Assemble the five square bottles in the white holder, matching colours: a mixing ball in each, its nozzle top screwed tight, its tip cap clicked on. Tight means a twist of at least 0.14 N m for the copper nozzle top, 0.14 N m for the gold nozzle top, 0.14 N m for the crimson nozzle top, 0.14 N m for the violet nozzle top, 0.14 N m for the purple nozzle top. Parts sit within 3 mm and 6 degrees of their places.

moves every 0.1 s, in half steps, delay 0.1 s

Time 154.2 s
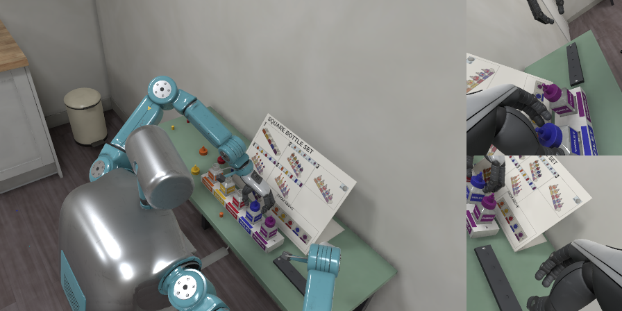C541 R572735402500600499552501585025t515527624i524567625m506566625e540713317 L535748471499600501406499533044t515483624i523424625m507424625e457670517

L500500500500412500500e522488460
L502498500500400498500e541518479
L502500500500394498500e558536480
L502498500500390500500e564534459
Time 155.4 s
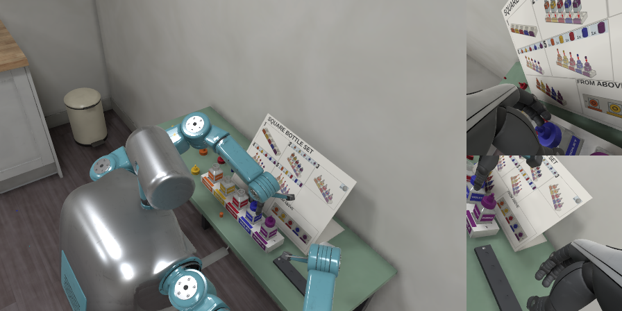C541 R573736402500600499552501585025t515527624i524567625m506566625e540714318 L535748471501600500518500402044t515483624i523424625m507424625e486690494

hold
hold
L500500500500502500500t500497500i500502500m500503500
Lt500491500i500508500m500508500
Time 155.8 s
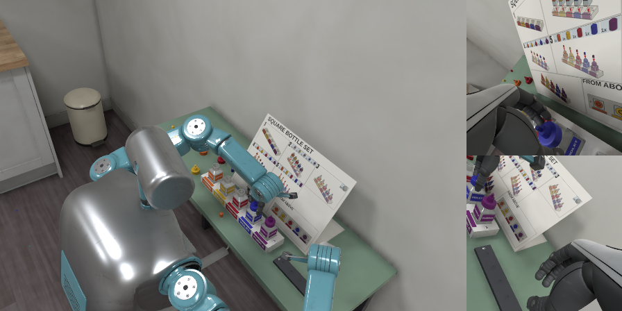C541 R572735402500600499552501585025t515527624i524567625m506566625e540714318 L535748471500600500524500403044t515483624i523424625m507424625e487691493

L500500500500504500500t500488500i500512500m500512500
L500500500498506500500t500489500i500512500m500512500
L500500500498518500500t500498499i500500499m499501499
L500500498500538500500t501486496i499503498m499505497
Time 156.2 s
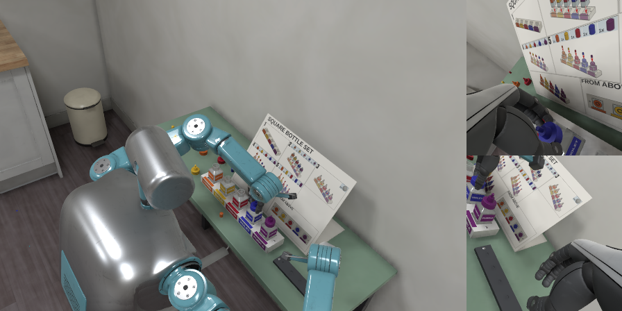C541 R572735402500600499552501585025t515527624i524567625m506566625e540714318 L535748472500600500521500402027t515476625i524433626m507433626e486691494

L500502498500568500500t502474491i498509497m499510495
L500500500500592500500t502470489i498514496m500514494
L500500500500604500500t502472490
L500500500500608500500t502471489i498516495m500516493
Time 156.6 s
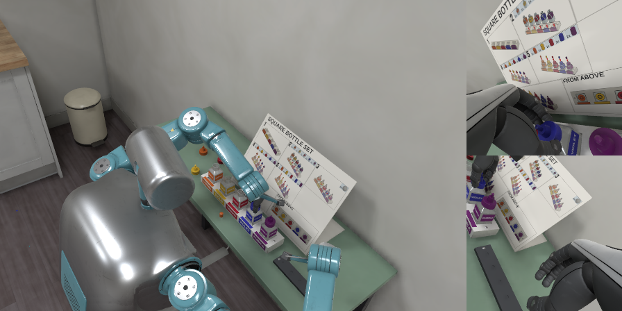C541 R572735402500600500552501585025t515527624i524567625m506566625e540714318 L535748471500600500465500406025t516472624i523432625m506432625e480688506

L500500500498608500500m499516494e450522589
L500500500498608500500
L500502500498608500500
L500502500500608500500e443536570
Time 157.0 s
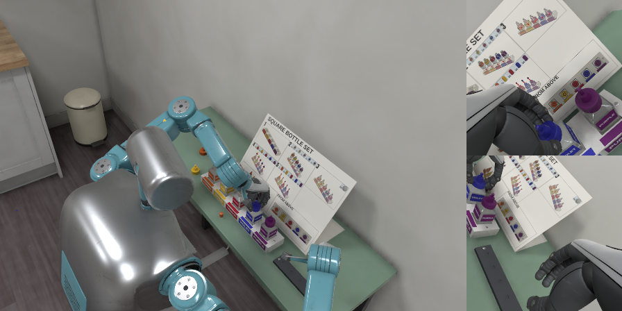C541 R572736402500600500552501585025t515527624i524567625m506566625e540714318 L535748471499600500413499451024t516472624i523433625m505433625e472692519

L500502500500604500500
L500502500498600500500
L502502502498596500500t501471489
L502502502498594500500
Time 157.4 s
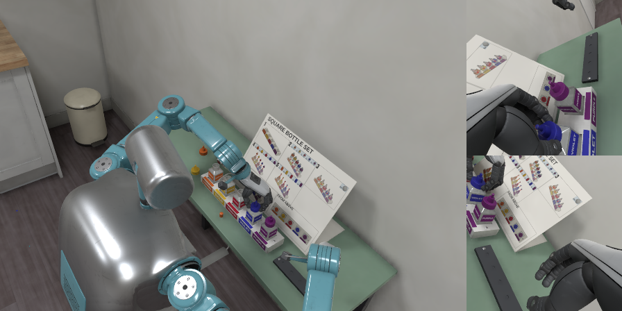C541 R572735402500600499552501585025t515527624i524567625m506566625e540713317 L534748471500600501403499525024t516472624i523433625m505433625e462700531

L500500500498594500500e516540497
L502500500500596500500
L502500500500598500500e544534470
L500502498500602500500
